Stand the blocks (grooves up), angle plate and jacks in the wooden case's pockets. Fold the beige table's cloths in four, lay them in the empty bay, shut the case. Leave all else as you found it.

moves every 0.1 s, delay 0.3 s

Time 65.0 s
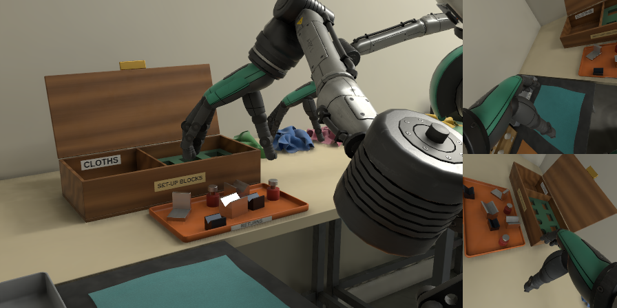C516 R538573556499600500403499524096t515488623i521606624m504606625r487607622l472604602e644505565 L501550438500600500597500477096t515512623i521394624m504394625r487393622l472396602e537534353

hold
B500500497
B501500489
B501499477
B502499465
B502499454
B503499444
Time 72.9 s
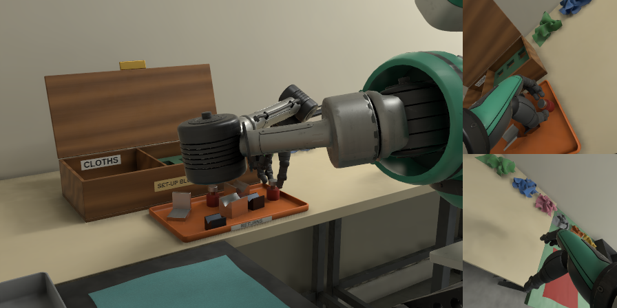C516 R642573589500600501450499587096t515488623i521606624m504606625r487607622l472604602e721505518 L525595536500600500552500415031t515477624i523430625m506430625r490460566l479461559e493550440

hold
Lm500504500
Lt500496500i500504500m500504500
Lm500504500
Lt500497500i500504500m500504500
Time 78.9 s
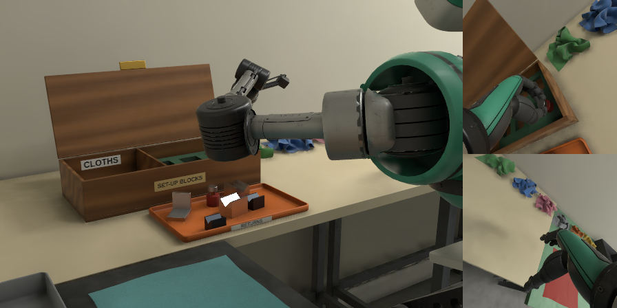C516 R642573590500600501450499587096t515488623i521606624m504606625r487607622l472604602e721505518 L504584570500600500553500415013t515467624i523440625m506439625r490457556l478458551e499547466

L500503499
hold
hold
hold
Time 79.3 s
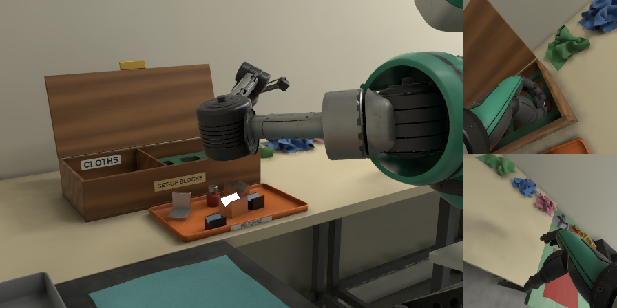C516 R642573589500600501450499587096t515488623i521606624m504606625r487607622l472604602e721506518 L504586570500600500552500415013t515467624i523440625m506439625r490457556l478458551e499547465

L500499500
hold
hold
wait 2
Lt503473489i498512496m500515493
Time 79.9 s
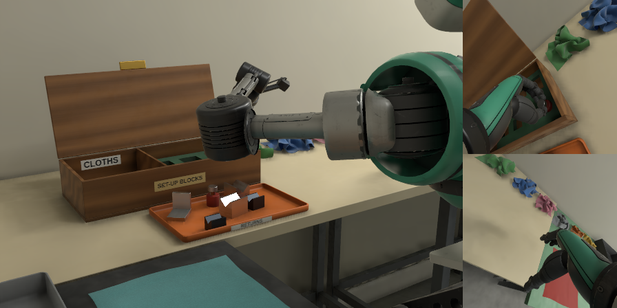C516 R642573589500600501450499587096t515488623i521606624m504606625r487607622l472604602e721506518 L504586570500600500552500415013t515467624i523440625m506439624r490457556l478458551e499547465

hold
hold
Lt502480493i498508497m499511495
Lt500494498i499502499m499503499
Lt500501500i500499500m499500500
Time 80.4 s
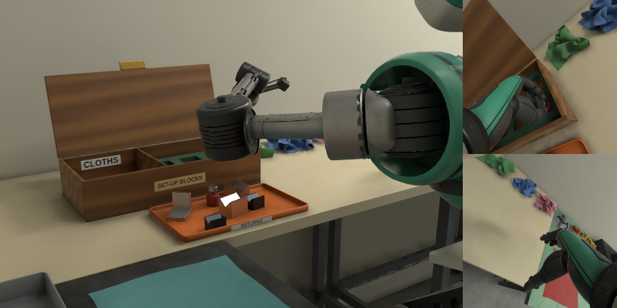C516 R642573589500600501450499587096t515488623i521606624m504606625r487607622l472604602e721506518 L504586570500600500552500415013t515467624i524440625m507439625r490457556l478458551e499547465

Lt500501500i500499500m500499500
Lt500501500i500498500m500498500
Lt500502500i500498500m500498500
Lt500506500i500493500m500494500r500501502l500501501
Lt500506500m500494500r500502504l501502503
Lm500496500r500503505l501502506
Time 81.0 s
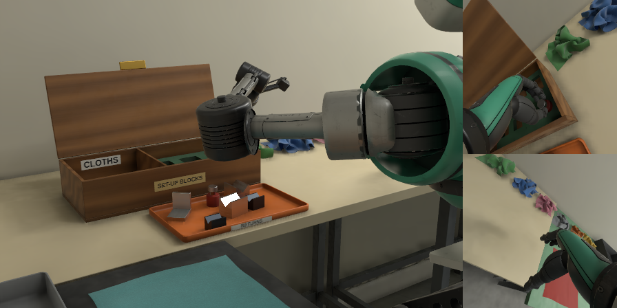C516 R642573589500600501450499587096t515488623i521606624m504606625r487607622l472604602e721506518 L504586570500600500552500415017t515470624i524438625m506437625r490457556l478458551e499547465

Lr500501506
hold
Li500499500r500499503l500500502
Lr500500502l500500502
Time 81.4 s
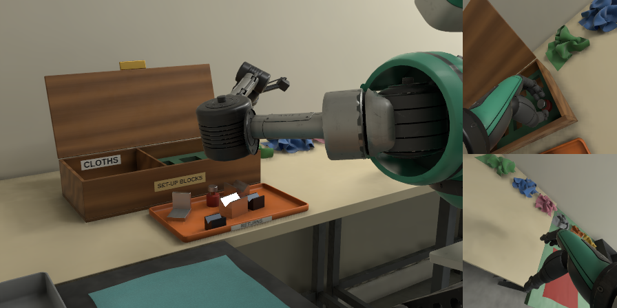C516 R642573589500600501450499587096t515488623i521606624m504606625r487607622l472604602e721506518 L504586570500600500552500415029t515476624i524432625m506431625r490459560l479460554e499547465

Lr500500502
hold
Lr500501501
L500499500
L500497500
L500491500
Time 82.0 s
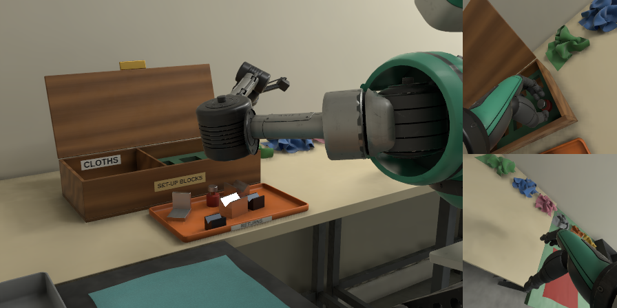C516 R642573589500600501450499587096t515488623i521606624m504606625r487607622l472604602e721506518 L504586570500600500552500415031t515476624i524430625m506431625r490459565l479461559e499547465

L500483500
L500476496
L498473491
L495478482
L491487472
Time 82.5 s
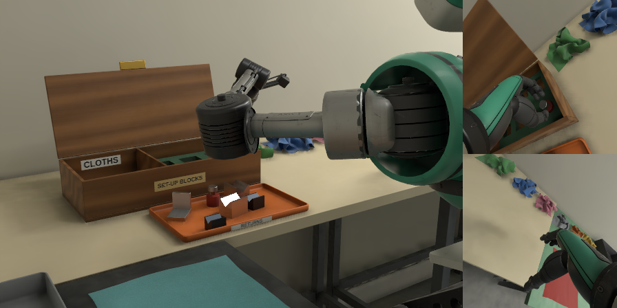C516 R642573589500600501450499587096t515488623i521606624m504606625r487607622l472604602e721506518 L503583570500600500553500415031t515476624i524430625m506431625r490460566l479461559e499546466

L489495464500501500500
L487498461
L488499460500500500500
L488500460
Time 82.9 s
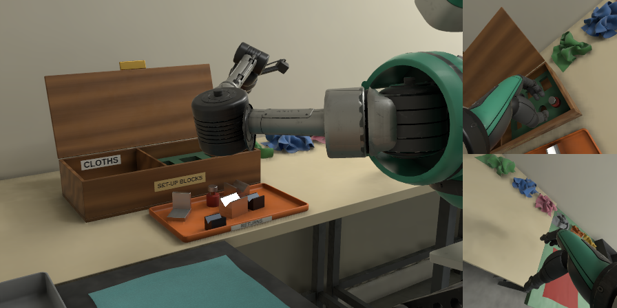C516 R642573590500600501450499587096t515488623i521606624m504606625r487607622l472604602e721506518 L502574564500600500553500415031t515476624i524430625m506431625r490460566l479461559e497544460

L488500460e496494459
L488500460
L488501461
L489503464
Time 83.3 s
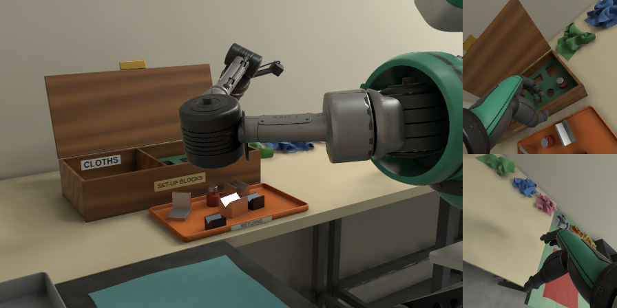C516 R642573589500600501450499587096t515488623i521606624m504606625r487607622l472604602e721506518 L497574548499600501552501415031t515476624i524430625m506431625r490460566l479461559e493544444

L491511471
L494520480
L496531489
L498537496
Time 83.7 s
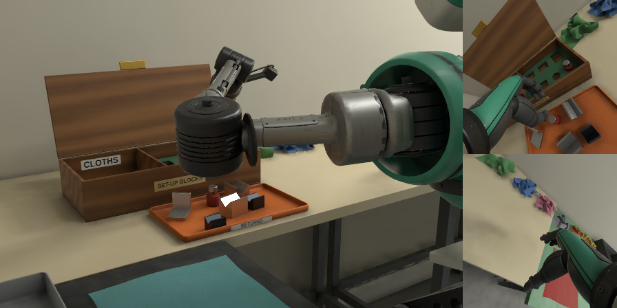C516 R642573589500600501450499587096t515488623i521606624m504606625r487607622l472604602e721505518 L492575532500600501552501415031t515476624i524430625m506431625r490460566l479461559e493542427

L500536499
L500531500
L500522500
L500514500
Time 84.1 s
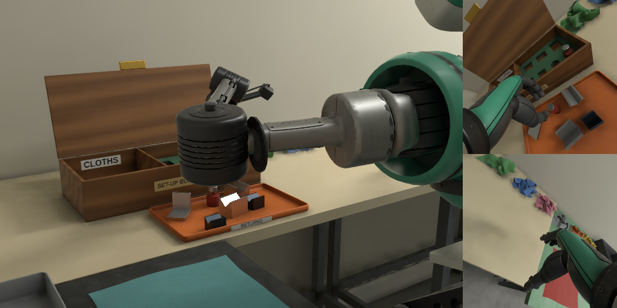C516 R642573589500600501450499587096t515488623i521606624m504606625r487607622l472604602e721505518 L490585527500600500552500415031t515476624i524430625m506431625r490460566l479461559e494543420

L500507500
hold
hold
hold
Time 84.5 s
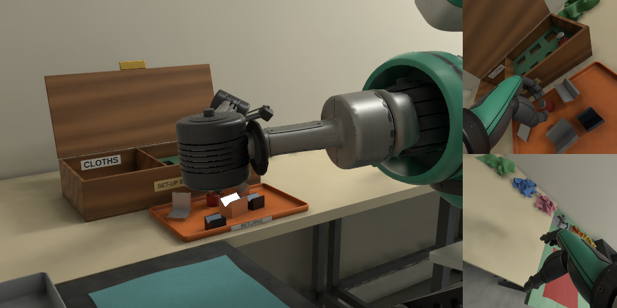C516 R642573589500600501450499587096t515488623i521606624m504606625r487607622l472604602e721505518 L490595527500600500552500415031t515476624i524430625m506431625r490460566l479461559e495545420

L500498500
L500497500t500498500i500502500m500502500
Lt500495500i500504500m500504500
Lm500504500
Lt500496500i500504500m500504500
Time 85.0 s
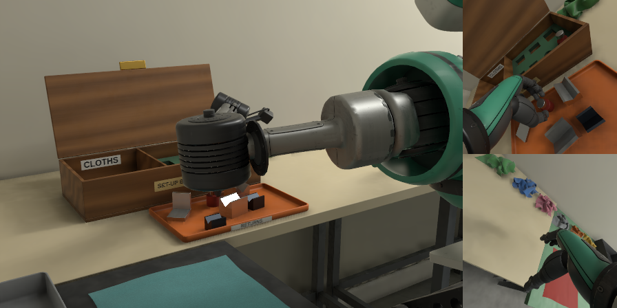C516 R642573589500600501450499587096t515488623i521606624m504606625r487607622l472604602e721505518 L490596527500600500552500415031t515476624i524430625m506431625r490460566l479461559e495545420

Lt500496500i500504500m500504500
Li500504500m500504500
Lt500496500i500504500m500505500
Lt500502500i500504500m500502500
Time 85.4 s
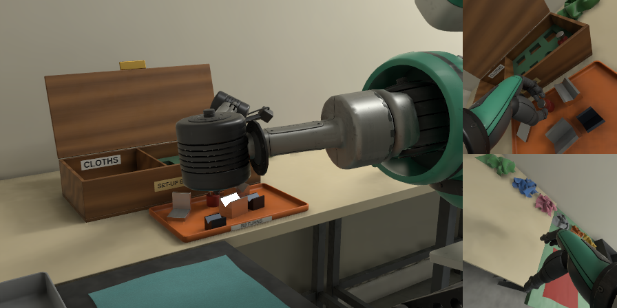C516 R642573589500600501450499587096t515488623i521606624m504606625r487607622l472604602e721505518 L490595527500600500552500415022t515472624i524435625m506435625r490460566l479461559e495545420

Lt500499500i499500500m500501500
L500500500t501487496i499504498m500505497r500500499l500500499
Lt503475491i498509496m499510495r500500497l500500497
Lt504469487i498514495m499514493
Lt503471488r500500497l501499497
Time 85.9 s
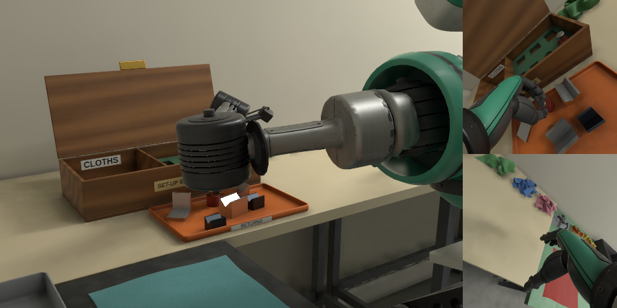C516 R642573589500600501450499587096t515488623i521606624m504606625r487607622l472604602e721505518 L490595527500600500552500415018t515471625i524439626m506439626r490460566l479461559e495545420

Li498515495r500500497l501499498
Ll501499498
Lr500500497l500500498
hold
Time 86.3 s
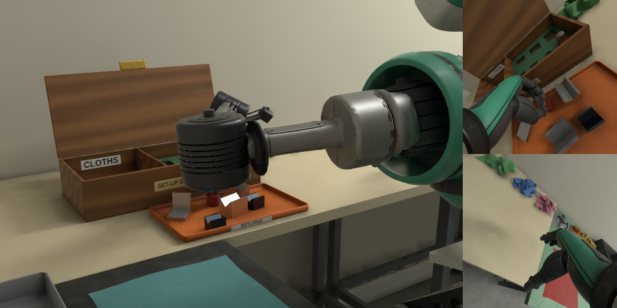C516 R642573589500600501450499587096t515488623i521606624m504606625r487607622l472604602e721505518 L490595527500600500552500415013t515467624i524439625m506440625r490460563l479460556e495545420

Lr500499497l500500498
L500498500
L500495500
L500489500r500499499l500499499
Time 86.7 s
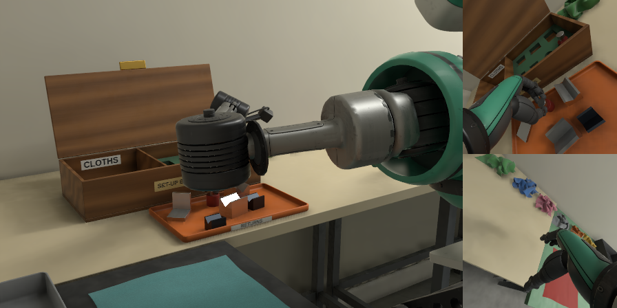C516 R642573589500600501450499587096t515488623i521606624m504606625r487607622l472604602e721505518 L490595527500600500552500415013t515467624i524439625m506440625r490460559l479460553e495545420

L500481500
L500473500
L501464500i497515494r499499499l500499499
L501460500
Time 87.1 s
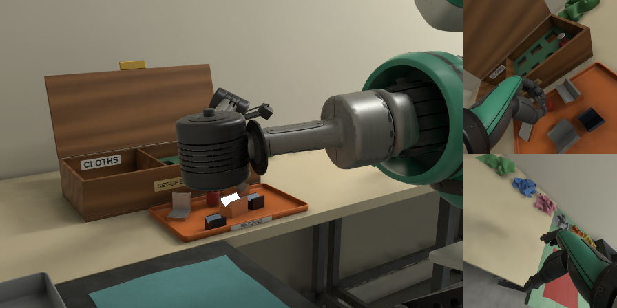C516 R642573590500600501450499587096t515488623i521606624m504606625r487607622l472604602e721505518 L490593527500600500552500415013t515467624i524439625m506440625r490459557l478459552e495545420

L501459501
L500463505
L501469511e497494516
L501479519e496496524
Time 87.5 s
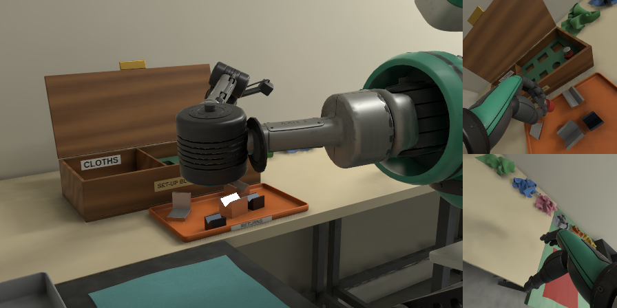C516 R642573589500600501450499587096t515488623i521606624m504606625r487607622l472604602e721505518 L490579527500600500552500415013t515467624i524439625m506440625r490458556l478458551e494543421

L501488528e496499530
L502496536e497503536
L502498540
L502499540
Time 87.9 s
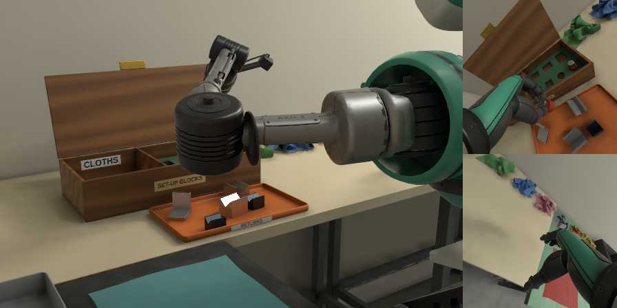C516 R642573589500600501450499587096t515488623i521606624m504606625r487607622l472604602e721505518 L490568532500600500552500415013t515467624i524439625m506440625r490458556l478458551e493540427

L502500539
L502501538
L502504536
L501510529
